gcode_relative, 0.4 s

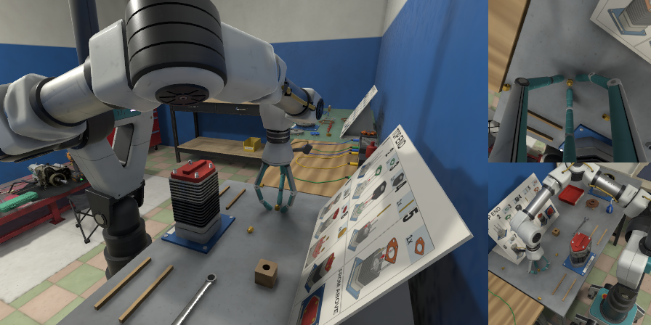R 451 158 14, 0 8 -100, 0 -100 -8, 28, tips 0 -20 199, 18 10 200, -18 10 200. Camera 612 -451 392, -37 86 -36, 92 39 -2

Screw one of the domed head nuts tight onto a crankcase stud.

G91 G1 X-0.1 Y-1.2 Z-0.4 A-1.4 B0.2 C0.0 S28.1
